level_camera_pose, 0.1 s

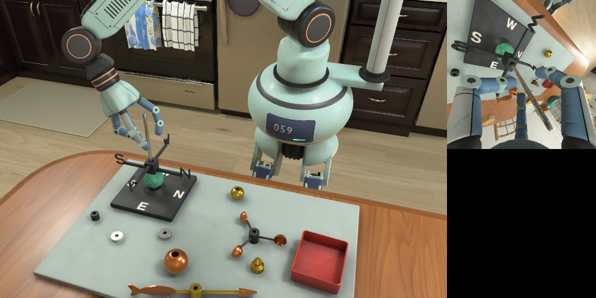R -190 533 777, 46 87 -16, 83 -49 -28, 43, tips 0 -17 133, 31 17 147, -31 18 147. Base. Camera 720, 0 59 81, 100 1 0
R452633444546587484583451472043t500500500i500500500m500500500 B500500500

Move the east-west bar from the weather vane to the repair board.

R453644444546588484583452472043m501500500
